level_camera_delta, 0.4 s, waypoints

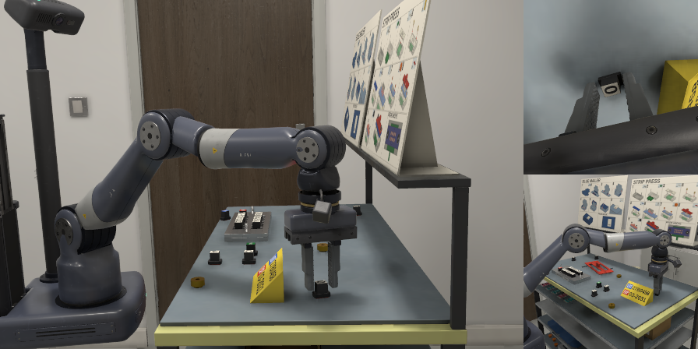R 89 305 825, 0 100 0, -97 0 -22, 31. Base. Camera 342, -1 15 99, 100 4 0

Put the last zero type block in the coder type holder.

R499503500500500499500
